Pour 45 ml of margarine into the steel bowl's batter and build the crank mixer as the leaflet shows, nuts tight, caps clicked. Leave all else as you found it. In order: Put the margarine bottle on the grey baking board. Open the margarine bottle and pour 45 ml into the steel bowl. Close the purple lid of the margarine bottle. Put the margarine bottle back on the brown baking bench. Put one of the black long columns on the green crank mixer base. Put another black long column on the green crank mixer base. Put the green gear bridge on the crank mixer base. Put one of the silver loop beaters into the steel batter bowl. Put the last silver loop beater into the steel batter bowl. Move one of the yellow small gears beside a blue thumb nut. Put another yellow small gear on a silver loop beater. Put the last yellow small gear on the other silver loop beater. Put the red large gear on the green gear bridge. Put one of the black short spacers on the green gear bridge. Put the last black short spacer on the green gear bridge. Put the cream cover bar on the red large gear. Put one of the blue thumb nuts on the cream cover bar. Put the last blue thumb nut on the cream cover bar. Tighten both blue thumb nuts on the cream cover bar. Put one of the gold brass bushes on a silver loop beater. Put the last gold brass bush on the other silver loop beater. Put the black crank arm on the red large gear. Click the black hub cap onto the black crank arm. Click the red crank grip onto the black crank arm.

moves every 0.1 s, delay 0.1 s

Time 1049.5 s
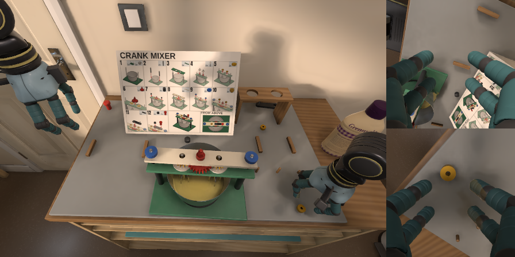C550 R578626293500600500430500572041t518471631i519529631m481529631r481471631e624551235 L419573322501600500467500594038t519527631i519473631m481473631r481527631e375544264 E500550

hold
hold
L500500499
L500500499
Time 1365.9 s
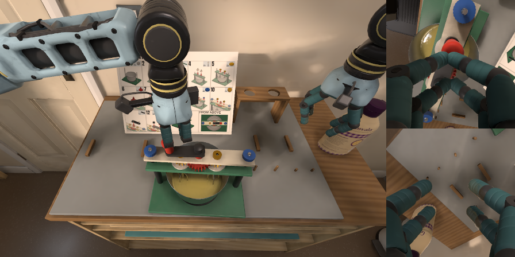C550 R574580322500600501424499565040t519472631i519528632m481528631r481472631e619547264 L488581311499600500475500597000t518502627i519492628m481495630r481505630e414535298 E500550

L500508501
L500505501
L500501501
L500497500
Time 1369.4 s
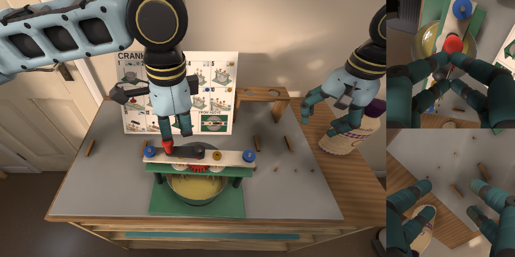C550 R573580321500600501424499565040t519472631i519528632m481528631r481472631e619547263 L489575310501600500475500597001t518508630i519490629m481492629r481508629e414533296 E500550

Lt500485492i500521488m500522487r500478487
Lt500483490i500525485m500525484r500475483
Lt500491495i500515492m500516491r500484491
Lt500498499i500505498m500506497r500494497
Lt500504502i500496502m500497502r500503502
L498499499i500495502
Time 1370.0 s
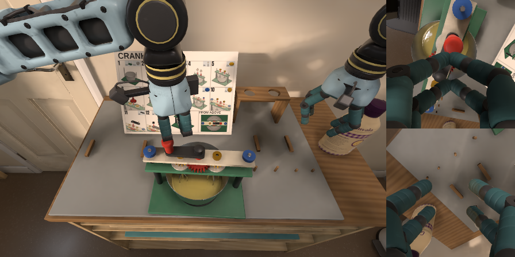C550 R573580321500600501424499565040t519472631i519528632m481528631r481472631e619547263 L489575310501600500475500597000t518505628i519493628m481494628r481506628e414533296 E500550

L492495500t500508502i500491502m500491502r500508502
L483491501t500520503i500481503m500478503r500522503
L467492504500499500500t500529501i500473502m500468502r500531502
L453497507500498500500t500525500i500476501m500473501r500527501
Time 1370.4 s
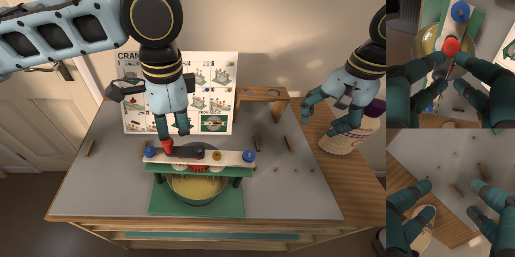C550 R574580321499600501424499565040t519472631i519528632m481528631r481472631e619547263 L483573311501600500475500597033t518525632i519476631m481475632r481525632e409533294 E500550

L443502508500498500500
L440505509500498500500t500505499i500493499m500493499r500507499e457511473
L440505509500498501500m500498499r500502499e460510471
L440505509500498501500m500501500r500499500e464509469
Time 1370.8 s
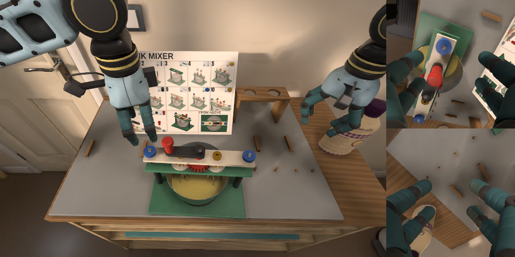C550 R573580321500600501424499565040t519472631i519528632m481528631r481472631e619547263 L463574315502600500472500596062t518539631i519461631m481459631r481541631e394538285 E500550

L440504508500498501500i500501500m500501500r500499500
L440504509500498501500i500501500m500501500r500499500
L440504509500498501500t500499500m500501500r500499500
L440505509500498501500
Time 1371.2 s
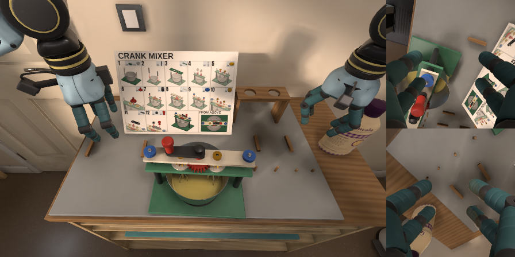C550 R573580321499600501424499565040t519472631i519528632m481528631r481472631e619547263 L445575318501600500470500595062t518539631i519461631m481460631r481540631e383542274 E500550

L441505509500498501500
L443504509500498501500m500501500r500499500
L451504507
L461503506500498501500m500501500r500499500
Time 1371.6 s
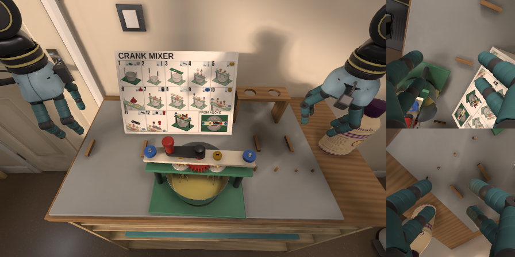C550 R574580321500600501424499565040t519472631i519528632m481528631r481472631e619547263 L422577322501600500468501595061t518538631i519461631m481461631r481539631e377545264 E500550

L475502503
hold
hold
hold
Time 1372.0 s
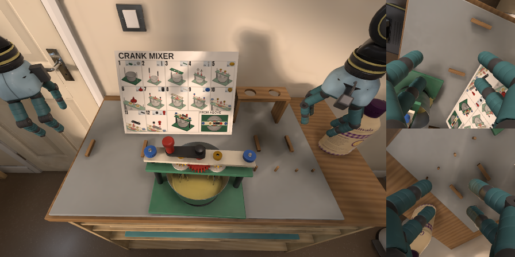C550 R574580322500600501424499565040t519472631i519528632m481528631r481472631e619547263 L416578323501600500467501594061t518538631i519461631m481461631r481539631e376546262 E500550

L500499499
hold
hold
L501499500
hold
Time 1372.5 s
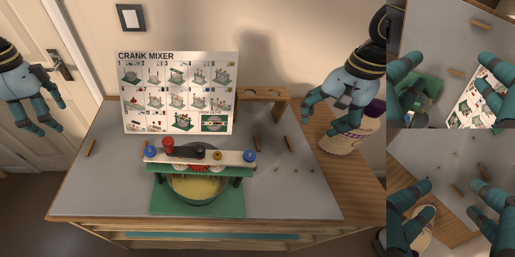C550 R573580321500600501424499565040t519472631i519528632m481528631r481472631e619547263 L416578323500600500467500594061t518538631i519461631m481461631r481539631e376546262 E500550

L501499499
hold
hold
hold
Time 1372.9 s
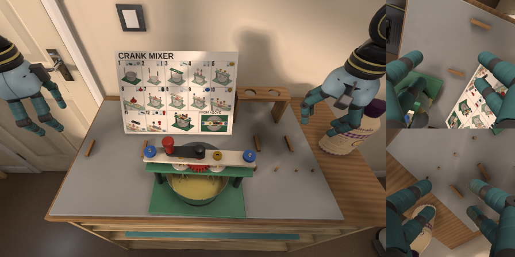C550 R574580321500600501424499565040t519472631i519528632m481528631r481472631e619547263 L416577323500600500467500594061t518538631i519461631m481461631r481539631e376546262 E500550

hold
hold
hold
hold
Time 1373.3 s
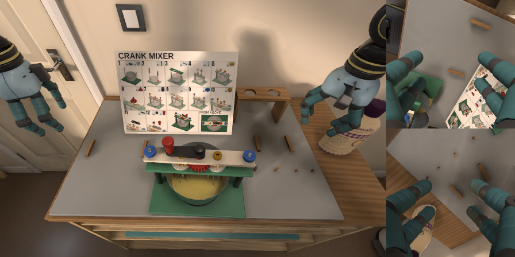C550 R574580321500600501424499565040t519472631i519528632m481528631r481472631e619547263 L416577323500600500467500594061t518538631i519461631m481461631r481539631e376546262 E500550

hold
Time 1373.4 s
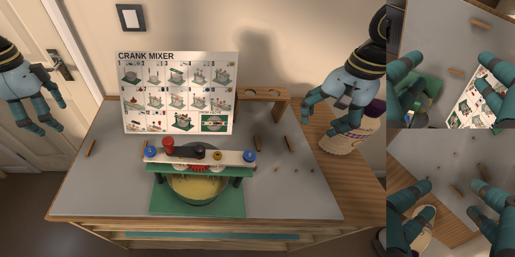C550 R574580321500600501424499565040t519472631i519528632m481528631r481472631e619547263 L416577323500600500467500594061t518538631i519461631m481461631r481539631e376546262 E500550

hold
hold
hold
hold
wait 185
done
